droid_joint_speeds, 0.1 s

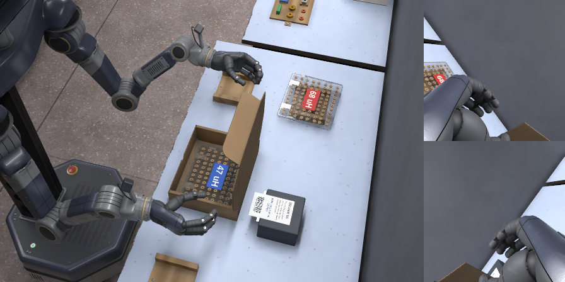R joints 25 36 -17 100 24 -49 83, 657 -227 225, 73 68 -6, 68 -73 -6, 40, tips 15 20 124, 21 74 125, 4 74 126, -13 75 122, -27 77 110. L joints 7 35 5 98 23 -52 71, 664 210 225, 71 -70 -6, -70 -71 6, 40, tips 15 -19 124, 21 -74 125, 4 -74 125, -13 -75 122, -27 -77 109. Torso joints 426. Base. Camera 842 -820 1335, -16 57 -81, 96 27 -1

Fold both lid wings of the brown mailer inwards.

[-0.08, 0.09, -0.02, -0.33, 0.14, 0.35, -0.11, 0.59, 0.000, 0.000, 0.000, 0.000, 0.000, 0.000, 0.000, 0.000, 0.000, 0.000, 0.000, 0.000, 0.000, 0.000, 0.000, 0.00, 0.12, -0.04, -0.34, 0.22, 0.26, -0.19, 0.58, 0.000, 0.000, 0.000, 0.000, 0.000, 0.000, 0.000, 0.000, 0.000, 0.000, 0.000, 0.000, 0.000, 0.000, 0.000, 0.000, 0.000, 0.000, 0.00]
